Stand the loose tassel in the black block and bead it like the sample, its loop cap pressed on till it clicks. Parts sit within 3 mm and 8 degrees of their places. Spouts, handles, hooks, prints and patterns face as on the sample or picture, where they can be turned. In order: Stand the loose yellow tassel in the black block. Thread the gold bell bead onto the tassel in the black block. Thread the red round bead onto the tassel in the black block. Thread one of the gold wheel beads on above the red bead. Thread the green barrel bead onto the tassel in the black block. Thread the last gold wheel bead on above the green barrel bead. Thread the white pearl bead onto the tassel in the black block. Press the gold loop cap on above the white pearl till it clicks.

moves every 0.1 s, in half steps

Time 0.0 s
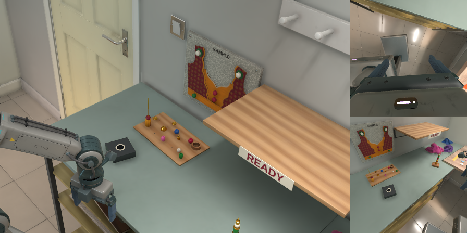C538 R445751456499600500589501454110e368654434

hold
B504500496
B515500485
B530499469
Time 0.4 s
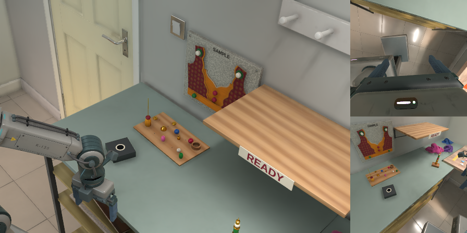C538 R446751457499600500588501452110e369654435

B545498453
B556497442
R502500499 B563496437
B565496435
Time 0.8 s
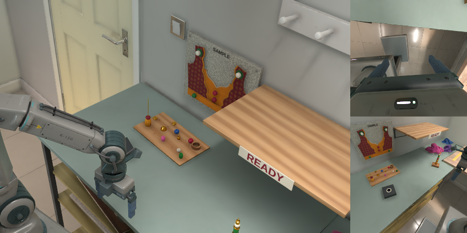C538 R462751462499600500579501439110e381654452

B562496439
B555497447
B544498457
R499500498 B530499471
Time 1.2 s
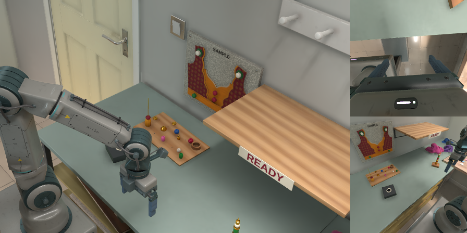C538 R477751465499600500569501428110e396654468

B515499486
R497500500
hold
hold
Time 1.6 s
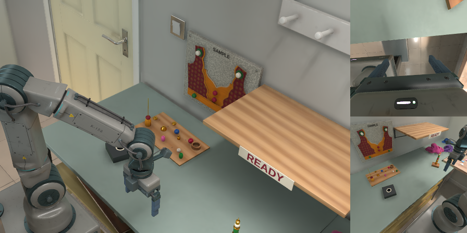C538 R478751466499600500568501427110e399654471

hold
hold
hold
R499500511500500500460 B500500500
R498502527500500500460
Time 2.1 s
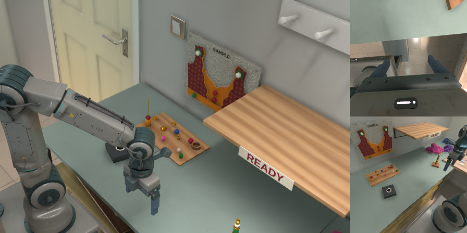C538 R478751467499600500568501427089e399654470

R497504554500500500460
R495506578500500500460
R496506601500500500467
R493508613
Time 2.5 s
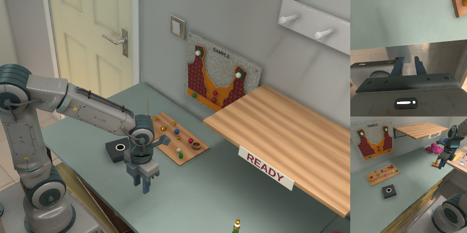C538 R477752484499600500568500427032e399654471

R493508620
R492508621
R492506621
R492508621
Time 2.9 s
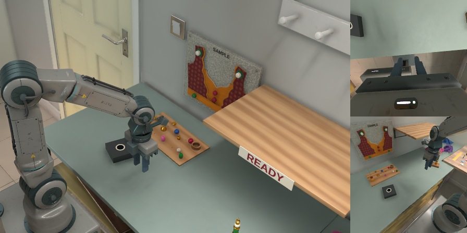C538 R475754508499600499568500427032e403654475

R493508620
R495508622502500499500
R492508621
R492508621
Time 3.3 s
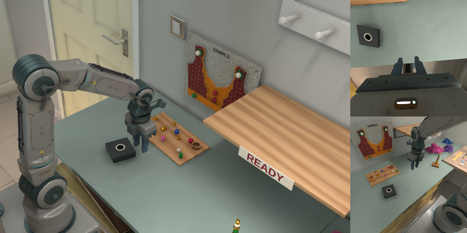C538 R473755532500600499568500427032e410654484

R493508620
R493508620
R493508620
R492508621
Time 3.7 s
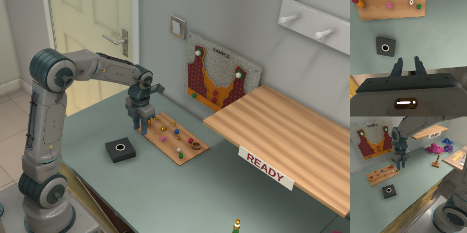C538 R471757557499600499568500427032e418657497

R493508620
R492508619502498499500
R492508619
R492508621
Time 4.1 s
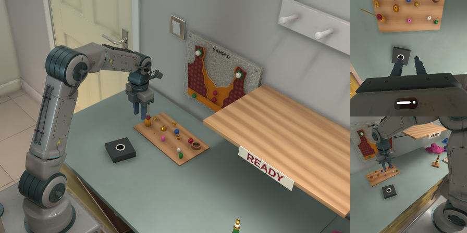C538 R469759581500600499569500427032e424663512

R493508620
R492508619
R493506607
R494506592
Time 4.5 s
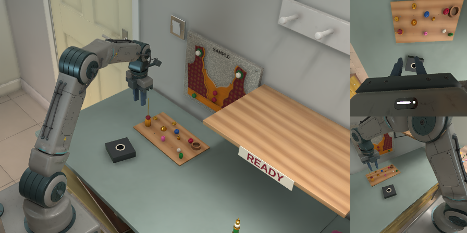C538 R467760604500600499569499427032e429672528

R497504564
R497502541
R499500518
hold
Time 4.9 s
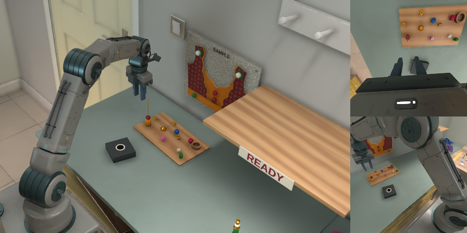C538 R467761611500600499569500427032e430677535

hold
hold
hold
R507504505
R513512510
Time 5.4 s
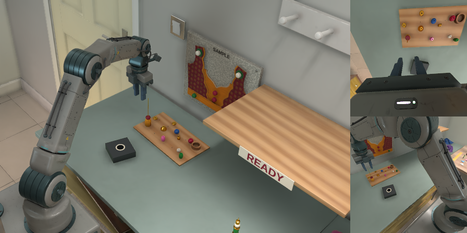C538 R467761612500600500569500427032e430678535

R522526518
R530536525
R530542525
R525546521
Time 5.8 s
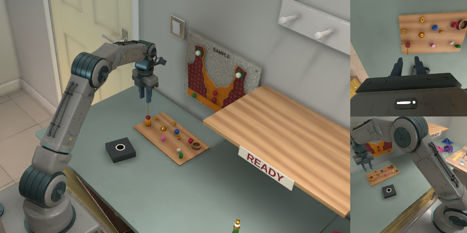C538 R473769617500600499569500427032e434684541

R517546515
R512546511
R509538508
R504528505
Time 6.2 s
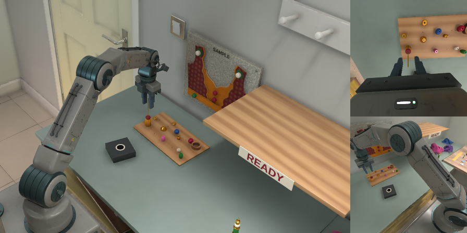C538 R475777619500600499569500427032e437689544

R501512502
R500504500
hold
hold
R500500500500500500468
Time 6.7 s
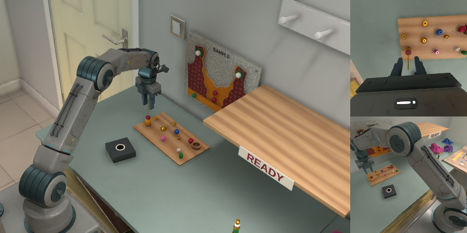C538 R475778619500600500569500427032e437690545

hold
hold
hold
R499494498
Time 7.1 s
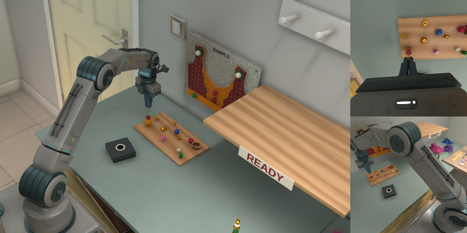C538 R475778619500600500569500427002e437690545

R499484498
R499470498
R502456499
R493448485
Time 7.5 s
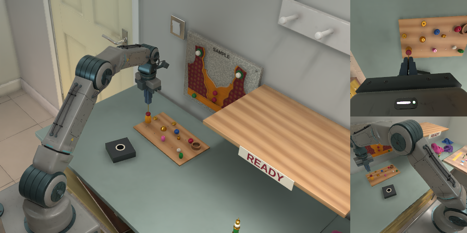C538 R475772619500600500569500427002e436688544

R476450460
R458462434
R448482416
R444498407
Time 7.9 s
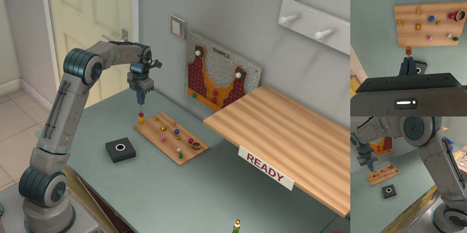C538 R467766605500600500569500427002e431676533

R441504404
R440504405
R442506408
R450510417
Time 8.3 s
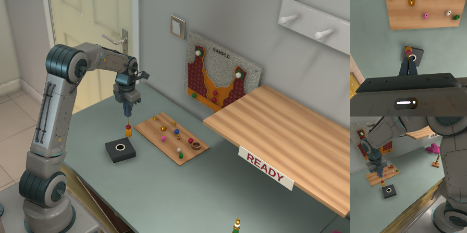C538 R455767586500600500569500427002e422665519

R458516431
R469518448
R480518465
R488512482
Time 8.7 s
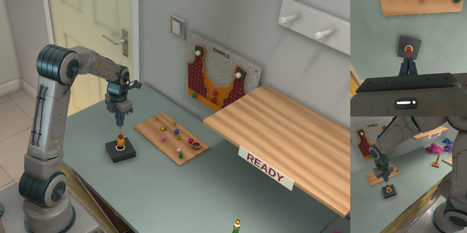C538 R450770576500600500569500427002e418661511

hold
hold
hold
R502500499
R502504499
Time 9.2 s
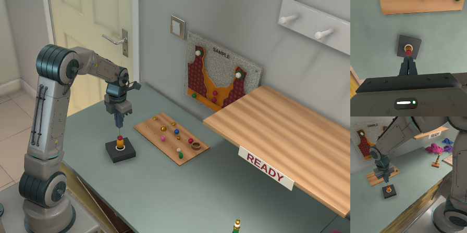C538 R449771576500600500569500427002e418661511

R499508498
R499510498
R500510500
R500512500
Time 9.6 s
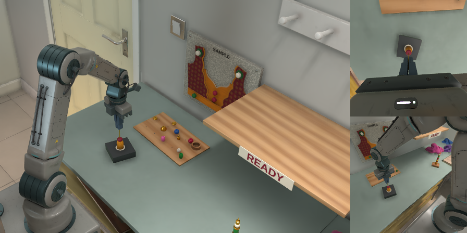C538 R449773576500600500569500427002e419661512

R500512500
R500512500
R500512500
R500512500
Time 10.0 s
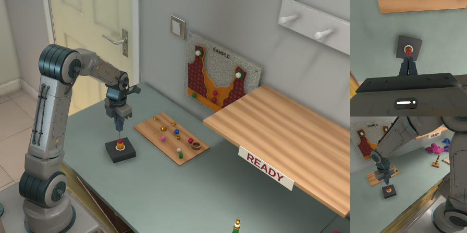C538 R449775576500600500569500427002e419662513

R500512500
R500512500
R500512500
R500512500
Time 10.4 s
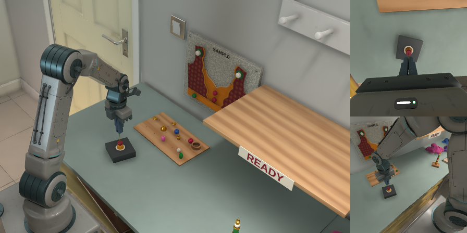C538 R449778576500600500569500427002e420663514

R500510500
R500500500
hold
hold
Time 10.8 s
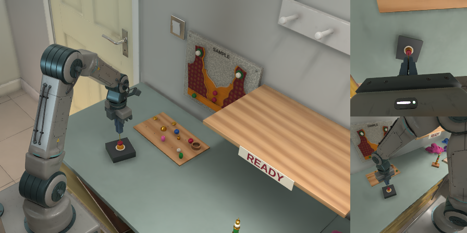C538 R449778576500600500569500427002e420663514

hold
hold
hold
R500500500500500500536
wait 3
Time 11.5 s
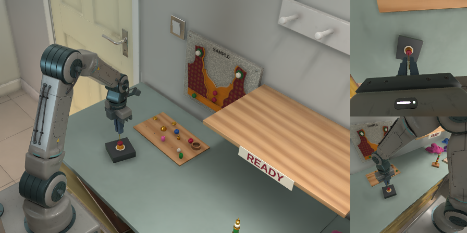C538 R449778576500600500569500427023e420663514

hold
hold
R502500499
R505498503500498500500
R512496508498492501500
